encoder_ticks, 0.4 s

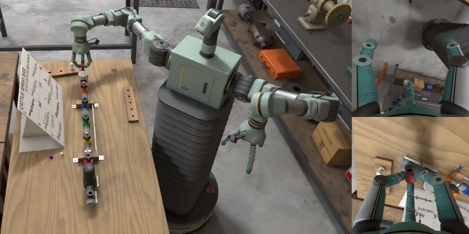R joints 95 128 -88 111 -131 119 88, 96 -633 1001, 0 0 -100, 83 56 0, 19, tips 0 -17 147, 15 9 146, -16 10 146. L joints 142 58 -115 110 -103 126 -85, 380 325 1215, 0 0 -100, 0 -100 0, 142, tips 0 82 147, 71 -41 147, -71 -41 147. Torso joints 398. Base. Camera 1261 363 2154, -67 -24 -70, -46 88 13
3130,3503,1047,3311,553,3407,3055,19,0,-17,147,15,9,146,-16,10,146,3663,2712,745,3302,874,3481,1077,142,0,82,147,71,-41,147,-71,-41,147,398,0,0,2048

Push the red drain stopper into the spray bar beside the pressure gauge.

3131,3506,1043,3309,554,3404,3052,4,0,-7,142,3,2,140,-4,2,140,3663,2713,745,3302,874,3481,1078,142,0,82,147,71,-41,147,-71,-41,147,398,0,0,2048
